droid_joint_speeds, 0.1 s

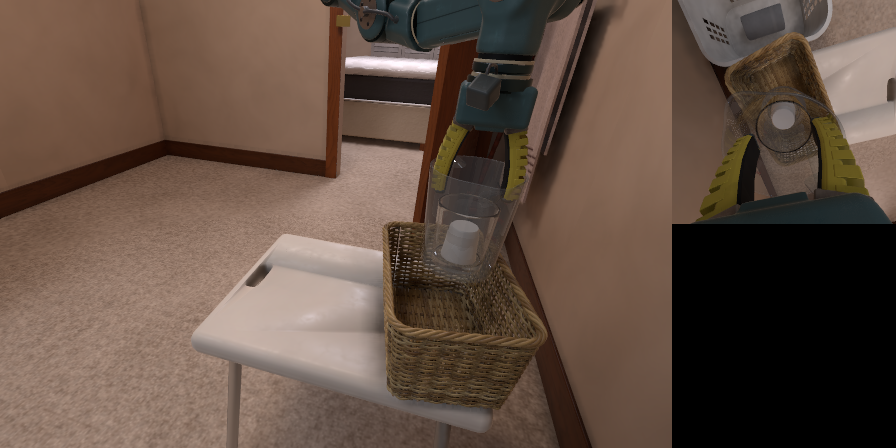R joints -47 -3 57 46 0 -100 48, 337 276 703, 0 0 -100, -1 -100 0, 67. Torso joints 341. Base. Camera 805 215 871, -86 -23 -46, -28 96 4

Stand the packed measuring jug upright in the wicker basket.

[0.00, 0.06, -0.19, -0.11, 0.00, 0.24, 0.00, 0.24, 0.000, 0.000, 0.000, 0.00]
